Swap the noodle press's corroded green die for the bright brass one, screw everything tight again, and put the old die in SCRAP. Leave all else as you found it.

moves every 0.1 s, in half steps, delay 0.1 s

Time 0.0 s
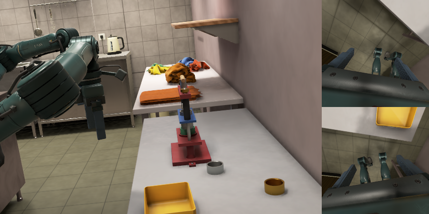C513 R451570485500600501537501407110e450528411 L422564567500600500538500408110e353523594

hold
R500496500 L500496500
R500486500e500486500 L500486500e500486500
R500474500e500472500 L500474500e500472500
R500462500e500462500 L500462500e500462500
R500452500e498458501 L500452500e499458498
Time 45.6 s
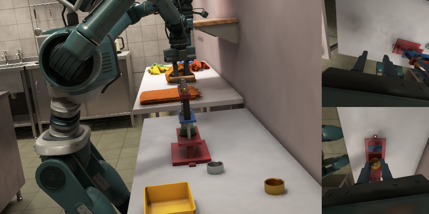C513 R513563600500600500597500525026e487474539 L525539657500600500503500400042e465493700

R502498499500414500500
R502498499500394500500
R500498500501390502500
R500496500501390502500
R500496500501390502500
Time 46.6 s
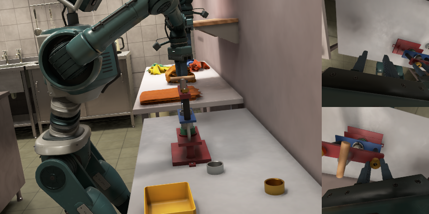C513 R513562600500600500440500580026e499488529 L525539657500600500503500400042e465493700

R499498498499390502500
R499498498498390501500e511522495
R499498498500396500500
R499500498500434500500
R501500498
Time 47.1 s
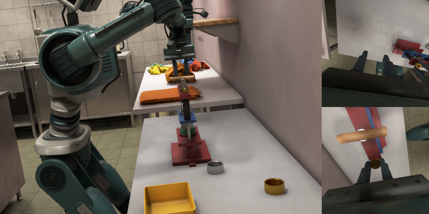C513 R513561600500600501400500503026e502495527 L525539657500600500503500400042e465493700

hold
R501500498498500501500
hold
hold
R501486498
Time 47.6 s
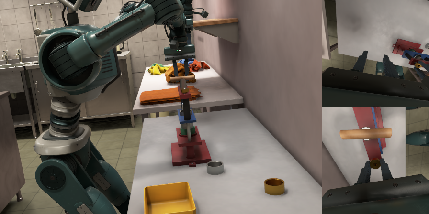C513 R513561600500600500400500500026e502495527 L525539657500600500503500400042e465493700

R500468494
R504446478500494500500
R508436460500486500500
R511450435500478500500
R515474411500472500500
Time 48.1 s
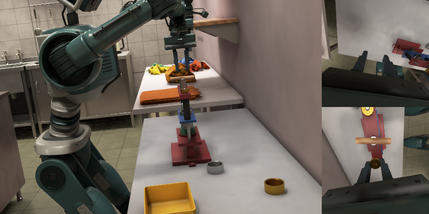C513 R515549592500600500400500491026e500490518 L525539657500600500503500400042e465493700

R517490398500470500500e484506407
R519500395498468501500e481512410
R519508397499464502500e480520412
R518516400499462502500
R518522400498460501500
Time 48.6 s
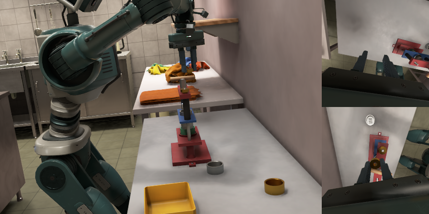C513 R520549564500600500409500460026e495495493 L525538657500600500503500400042e465493700

R518528402500460500500
R517536404500458500500
R516544408498458501500
R515554413498458501500e466536443
R515564419500458500500e465536449
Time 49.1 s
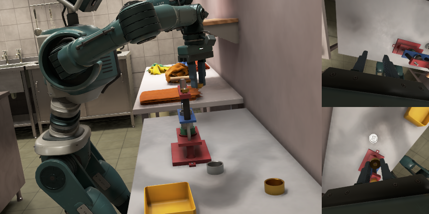C513 R525560538500600500431500428026e486506474 L525539657500600500503500400042e465493700

R513572428500458500500
R513580434500458500500
R512586445500458500500
R507590452500460500500
R506596461500462500500
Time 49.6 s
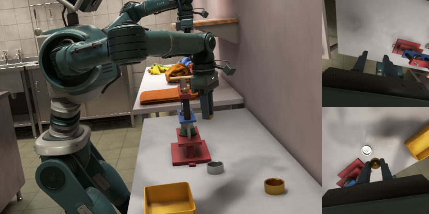C513 R528583521500600500463500407026e480518465 L525539657500600500503500400042e465493700

R506598469500464500500e499532496
R504600478499466498500
R504600484499468498500
R501598489500472500500
R500588494500476500500
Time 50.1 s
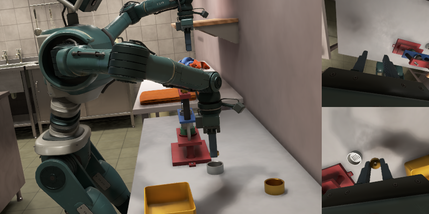C513 R529610515500600500493500400026e481528465 L525539657500600500503500400042e465493700

R499568498500484500500
R500544500500492500500
R500520500
R500504500
hold
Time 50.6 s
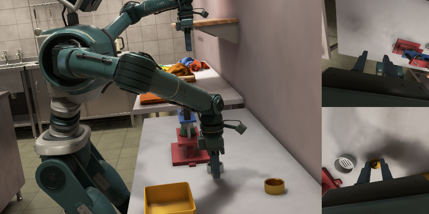C513 R529621515500600500501500400026e482532467 L525539657500600500503500400042e465493700

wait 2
R498508501
R496518499
R498524499499502498500
R500522500
R498520501500500500500
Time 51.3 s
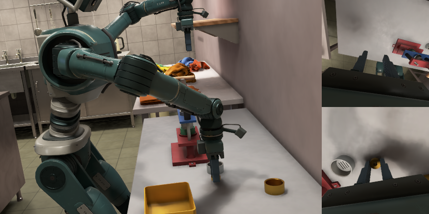C513 R529625515500600500500500400026e483534468 L525539657500600500503500400042e465493700

R500518500
hold
R498514499
hold
hold
R498514499500500500520
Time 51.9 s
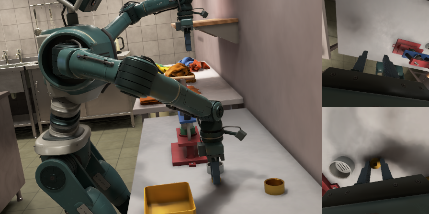C513 R529626515501600500501500400026e483535468 L525539657500600500503500400042e465493700

hold
hold
hold
hold
hold
R499502504
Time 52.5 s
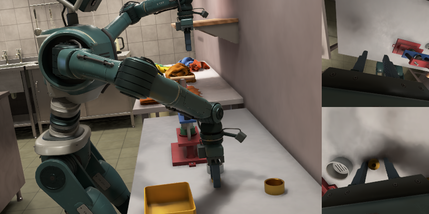C513 R529627514500600500501500400045e483535468 L525538657500600500503500400042e465493700

R499490504e502486499
R499470502500506500500
R501440502500536500500
R500418500500570500496
R501410502500592500500
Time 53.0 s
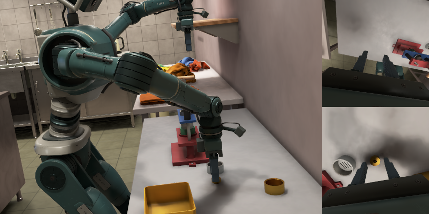C513 R529618515500600500482500402046e481530465 L525538657500600500503500400042e465493700

R499414504500602500500
R496420509500606500500
R496424509500606500500e495470495 Le500500500
R497428511500606500500e495468497
R497432513500606500500e501474502
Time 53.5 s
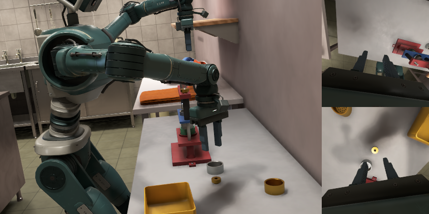C513 R528595517501600500409501457042e478522463 L525539657500600500503500400042e465494700

R496436514500608500500e501478502
R494438516500608500500e501478502
R495440520500606500500e504478505
R494442522500606500500e507472510
R493444527500606500500
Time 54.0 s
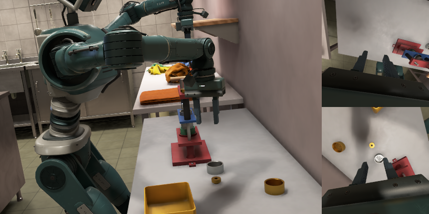C513 R527578521500600500415500553042e479515464 L525539657500600500503500400042e465493700

R492444529500606500500
R491446534500608500500
R487450537500608500500e514468521
R487454541500606500500e515466523
R486458547499606498500e516464527
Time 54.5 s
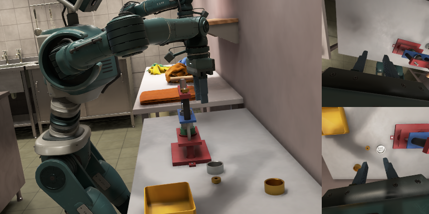C513 R524563530500600500499500600042e482507469 L525538657500600500503500400042e465493700

R484464554499608498500e519464532
R483470559500608500500e520464536
R481476566502606499500e522464542
R478482570502606499500e525464551
R476490577500608500500e526462557
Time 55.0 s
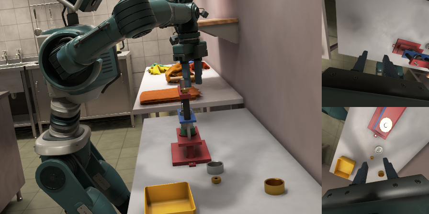C513 R519555546501600500583499556042e488497480 L525539657500600500503500400042e465493700

R476500579500602500500e525464561
R481510559500574500500
R487520537500546500500e507478533
R490524525502532499500e482430547
R495524518502526499500e461398563
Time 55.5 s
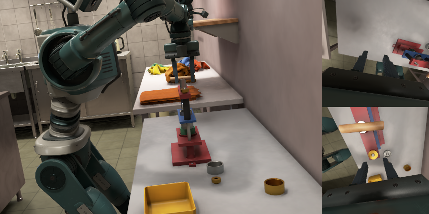C513 R514557562500600500599500490042e490486494 L525539657500600500503500400042e465493700

R498524509500516500500e472432549
R501526502500506500500e492480523
R501518498e500498506
hold
hold
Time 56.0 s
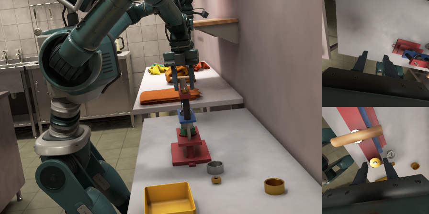C513 R513563564500600500598500479042e487477501 L525539657500600500503500400042e465493700

hold
R503506503
R503510503500500500460
R503508503500500500460
R501502502500500500462
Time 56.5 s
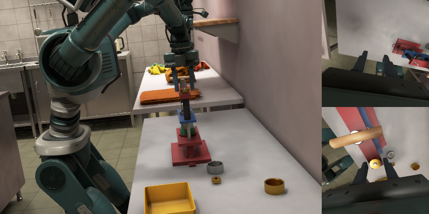C513 R514564564500600500598500480034e488478502 L525539657500600500503500400042e465493700

hold
hold
hold
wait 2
R502500499500456500500
R502498499500412500500
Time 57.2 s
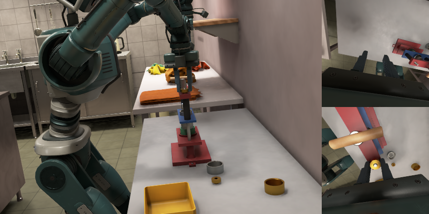C513 R513564564500600500600500492027e488479501 L525539657500600500503500400042e465493700

R502498499500394500500
R502498499501394502500
R502498499501394502500
R502496499500394500500e511524489
R502496501500394500500
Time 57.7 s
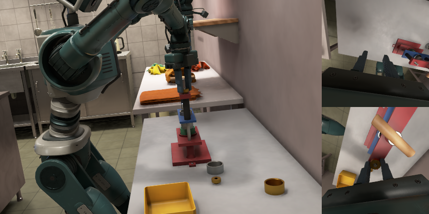C513 R513564564500600500562500578027e492487496 L525538657500600500503500400042e465493700

R502496501500394500500
R502496501500394500500
R502496501500394500500e507518494
R502494501500394500500
R502494501500394500500
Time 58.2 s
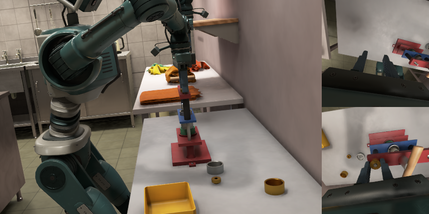C513 R513564564500600500469500595027e494493493 L525539657500600500503500400042e465493700

R502494501500394500500
R502494501500394500500
R502494501500394500500e506514498
R502492501500394500500
R503492503500394500500
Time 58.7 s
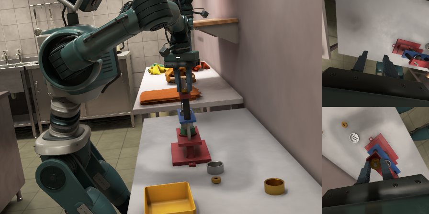C513 R513564564500600500404500527027e496498492 L525538657500600500503500400042e465493700

R503492503500394500500
R501492504500394500500
R501492504500394500500e502508501
R501490502500394500500
R501490502498394501500
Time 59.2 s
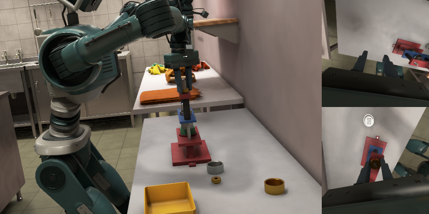C513 R514564564500600501424501435027e497503491 L525539657500600500503500400042e465493700

R501490502498394501500
R501490504498394501500
R501490502498394501500e503504503
R501488502500394500500
R501488502500394500500
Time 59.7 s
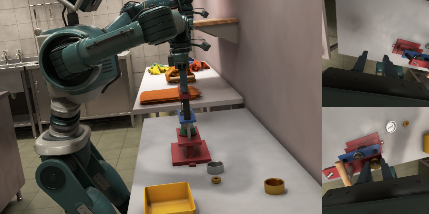C513 R514564564500600501513501401027e498507490 L525539657500600500503500400042e465493700

R501488502498394501500
R501488502498396501500
R501488502500402500500e501500502
R501488502500438500500e501496502
R501488502500478500500
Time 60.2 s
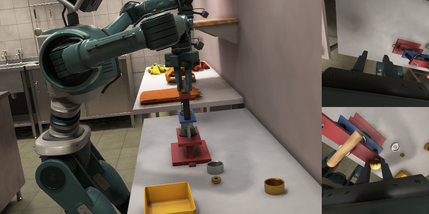C513 R514564564500600500583500444027e499510491 L525539657500600500503500400042e465493700

hold
hold
R501488502502500499510
R501488502502500499509
hold
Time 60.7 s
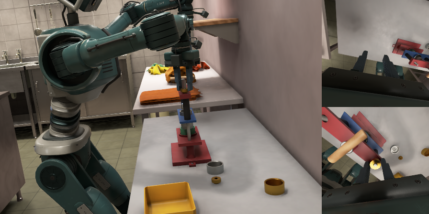C513 R514562564501600501584500446036e499510491 L525538657500600500503500400042e465493700

hold
R500502500498508501500
R500502500498546501500
R500502500500584500500
R499502498500602500500
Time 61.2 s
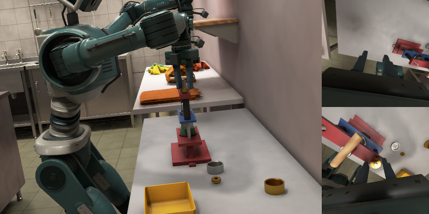C513 R514562565500600500562500422036e499509491 L525539657500600500503500400042e465493700

R498500499500606500500e496484499
R498500501500608500500
R500500500500608500500
R502502499500606500500e494480502
R500500500499606498500
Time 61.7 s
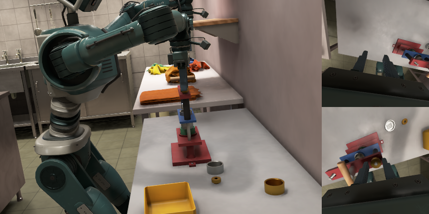C513 R514563564500600500468500405036e498505491 L525539657500600500503500400042e465493700

R500500500499606498500
R500500500500608500500
R500502500502608499500
R500500500502606499500e494480502
R499500498500606500500
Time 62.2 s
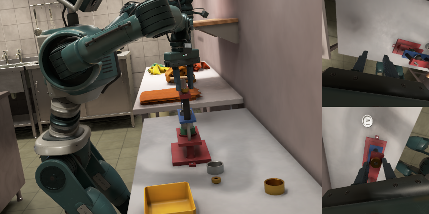C513 R514563564500600501403500475036e497501491 L525538657500600500503500400042e465493700

R500500500499606498500
R500502500500606500500
R500500500500608500500e493478506
R500500500500608500500
R500500500500606500500
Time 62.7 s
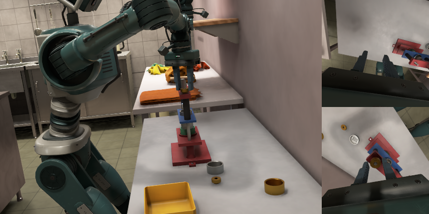C513 R514563564500600500427500568036e495496493 L525539657500600500503500400042e465493700

R500502500500606500500e492478508
R500502500499606498500
R500500500499608498500
R500500500500606500500
R500500500500606500500e491474511
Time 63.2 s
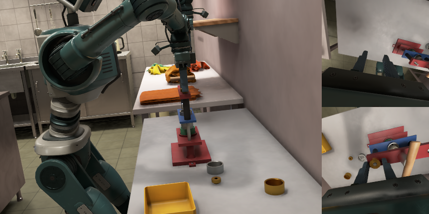C513 R514563564500600500518500598036e493490494 L525539657500600500503500400042e465493700

R500502500500606500500
R500500500500606500500
R500500500500608500500
R500500500500608500500e486468516
R499500498500598500500
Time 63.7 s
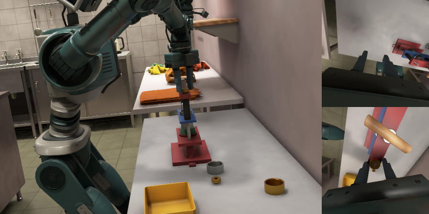C513 R514564564500600500593500538036e490483498 L525539657500600500503500400042e465493700

R500500500500562500500
hold
hold
R499500498500500500464
hold
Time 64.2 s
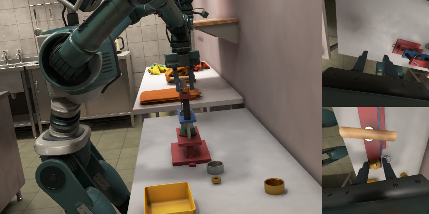C513 R514564564500600501599500511033e489480499 L525539657500600500503500400042e465493700

R500500500
hold
R502500501500492500500
R502500501500454500500
R502500501500412500500
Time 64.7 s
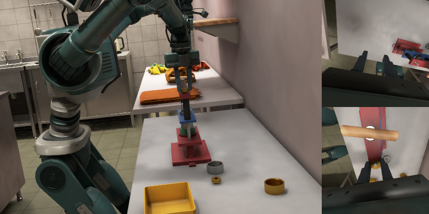C513 R513564564500600500597500525026e490482499 L525538657500600500503500400042e465493700

R502498501500392500500
R502498501500388500500
R502498501500388500500
R502498501500388500500e510522491
R501498502500388500500
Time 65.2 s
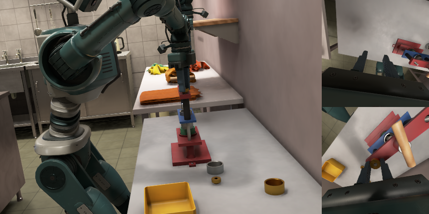C513 R514563564500600500530500595026e493489495 L525538657500600500503500400042e465493700

R501496502500388500500
R501496502500388500500
R501496502500388500500
R501496502500388500500e505518495
R501496502501390502500
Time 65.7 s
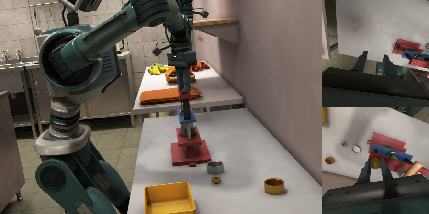C513 R514563564500600500433500574026e495496493 L525539657500600500503500400042e465493700

R501494502501390502500
R501494502501390502500
R501494502501388502500e505514496
R502494501501388502500
R502494501501390502500
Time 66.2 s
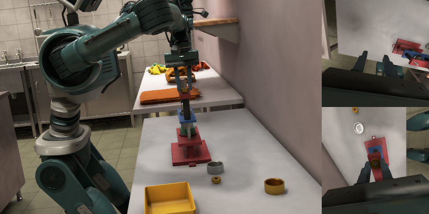C513 R514563564500600500402500479026e497501492 L525538657500600500503500400042e465493700

R502492501501390502500
R502492501500390500500e502508499
R502492501500388500500
R502492501500388500500
R502492501500390500500
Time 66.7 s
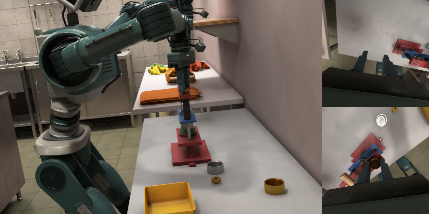C513 R513563564500600500458500409026e498505491 L525539657500600500503500400042e465493700

R502490501500390500500
R502490501500390500500e502506501
R503490503500390500500e502504501
R503490503500390500500e502506501
R503490503500388500500e502508501
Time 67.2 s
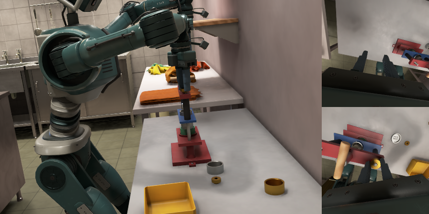C513 R513563564500600500565500424026e499510491 L525539657500600500503500400042e465493700

R503488503502396499500
R501488504502434499500
hold
hold
hold
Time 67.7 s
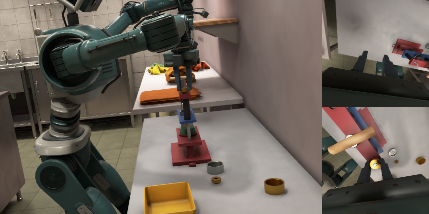C513 R514563564500600500593500464026e499512491 L525538657500600500503500400042e465493700

R501490504500500500510
hold
R501490502
hold
R500502500502526499500
R500502500502570499500
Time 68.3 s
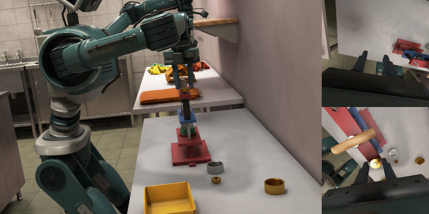C513 R514562564500600500593500462036e499511491 L525539657500600500503500400042e465493700

R500500500500600500500e498488501
R500500500500608500500
R500502500500610500500e496482501
R500502500500612500500
R500500500500612500500
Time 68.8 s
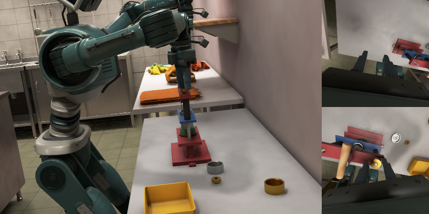C513 R514562564500600500535500406036e499508491 L525539657500600500503500400042e465493700

R500500500500610500500
R500500500500610500500e494478502
R500500500500610500500
R500500500500610500500
R499502498500610500500
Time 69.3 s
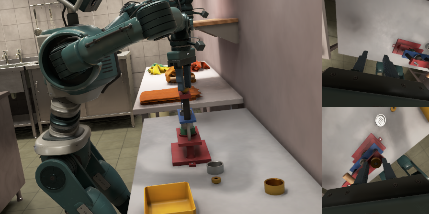C513 R514562564500600500430500429036e497503491 L525539657500600500503500400042e465493700

R499502498499612498500
R500500500499612498500e494480502
R500500500500610500500
R500500500500610500500e493476504
R500502500500610500500
